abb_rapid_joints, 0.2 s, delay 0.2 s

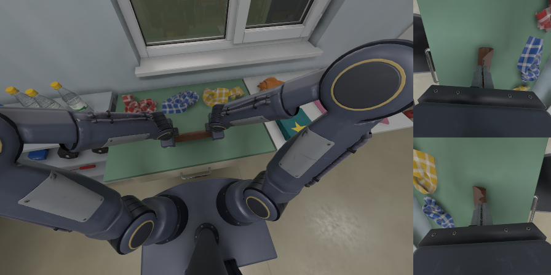R joints -29 19 -4 130 -55 31 -20, 385 -108 868, 36 0 -93, -93 0 -36, 2. L joints -37 19 -8 129 -51 32 -21, 381 92 874, 36 0 -93, 93 -1 36, 2. Torso joints 435. Base. Head -10 60. Camera 37 -12 1432, 49 -9 -87, -18 -98 0
T_ROB_R: MoveAbsJ [-29.4,18.9,-3.8,130.1,-55.4,31.2,-19.5], vmax, fine, tool0;
T_ROB_R: g_MoveTo 1.9;
T_ROB_L: MoveAbsJ [-36.8,19.4,-8.3,129.1,-50.8,31.8,-20.9], vmax, fine, tool0;
T_ROB_L: g_MoveTo 2.0;
Set_torso [435.4];
Set_base [0.0,0.0,0.0];
Set_head [-10.2,60.2];

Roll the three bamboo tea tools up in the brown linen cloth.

T_ROB_R: MoveAbsJ [-35.8,20.9,-9.4,136.4,-72.3,26.1,0.6], vmax, fine, tool0;
T_ROB_R: g_MoveTo 2.9;
T_ROB_L: MoveAbsJ [-44.1,21.6,-14.2,135.7,-66.4,26.1,-1.5], vmax, fine, tool0;
T_ROB_L: g_MoveTo 2.9;
Set_base [0.0,-0.1,0.0];
